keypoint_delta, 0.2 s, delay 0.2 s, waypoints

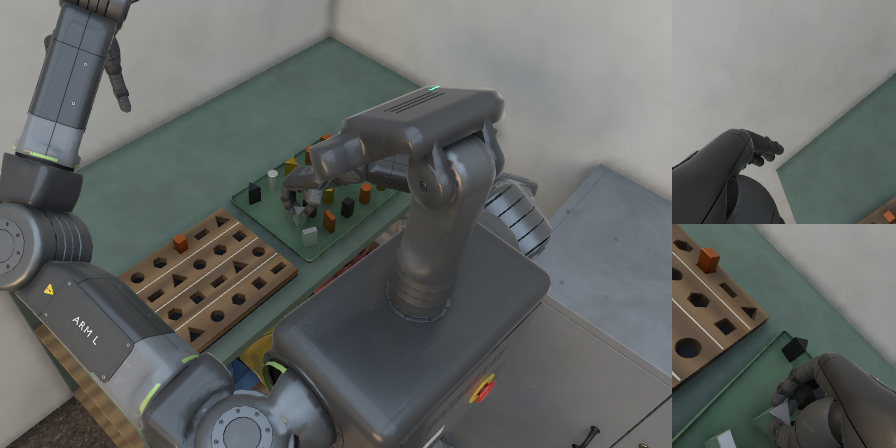R -15 942 853, 0 100 0, -85 0 53, 10, tips 16 36 122, 24 62 125, 5 61 124, -9 40 60, -21 40 54. L -311 538 722, 0 100 0, 69 0 -72, 96, tips 15 12 123, 21 -106 124, 4 -106 125, -13 -107 122, -28 -104 102. Base. Camera 992, 5 75 66, 100 -7 0

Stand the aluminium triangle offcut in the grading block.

R500478500490499505507499494t502518493i498488496m500491496r500501497l500501498 L500500500501500500501500500 B500500500
